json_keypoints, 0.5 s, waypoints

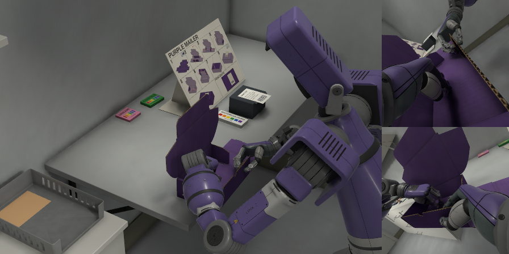R 399 -81 47, -4 92 -39, 100 5 1, 8, tips 15 36 123, 20 57 124, 4 61 123, -13 60 121. L 481 17 17, 16 -13 -98, -12 98 -15, 0, tips 11 -43 122, 22 -46 124, 3 -53 125, -13 -51 122. Base. Camera -322 1396 1273, 45 -71 -54, -85 -53 0
{"right": {"points": [404.0, -191.9, 93.4, 385.3, -82.0, 46.9, 413.0, -80.7, 47.1], "thumb": [14.8, 36.2, 122.6], "index": [20.4, 56.6, 123.9], "middle": [4.0, 61.2, 123.2], "ring": [-12.6, 59.7, 121.5]}, "left": {"points": [462.0, 32.0, 134.3, 479.8, 26.4, 15.3, 482.2, 6.8, 18.3], "thumb": [10.9, -43.1, 121.6], "index": [22.3, -45.9, 124.2], "middle": [3.4, -52.6, 125.2], "ring": [-12.6, -50.8, 121.5]}, "base": [0.0, 0.0, 0.000]}

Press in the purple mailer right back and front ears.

{"right": {"points": [412.2, -202.1, 93.2, 397.5, -91.9, 46.8, 417.5, -91.0, 47.0], "thumb": [14.6, 35.9, 121.8], "index": [21.4, 56.6, 123.9], "middle": [4.0, 62.9, 123.2], "ring": [-12.4, 61.7, 121.5]}, "left": {"points": [460.1, 32.5, 120.8, 476.6, 28.6, 1.6, 479.0, 9.0, 4.2], "thumb": [12.1, -43.9, 121.1], "index": [24.2, -51.5, 126.4], "middle": [3.6, -51.4, 124.6], "ring": [-12.6, -50.7, 121.5]}, "base": [0.1, 0.0, 0.000]}
